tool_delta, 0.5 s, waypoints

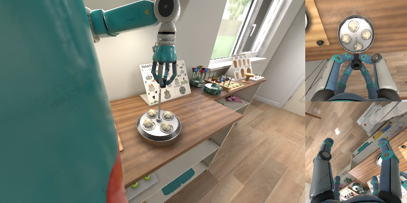R 328 -78 15, 0 100 0, -50 0 87, 126, tips 0 -73 123, 72 0 123, 0 72 123, -72 0 123. L 42 145 383, -1 100 0, 41 0 91, 20, tips 0 18 123, 16 0 123, 0 -16 123, -16 0 123. Base. Head 60 32. Camera 427, 0 53 85, 100 0 0

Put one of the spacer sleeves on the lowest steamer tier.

L515512517498501500485t500495498i493500497m500507497r507500497 E499500
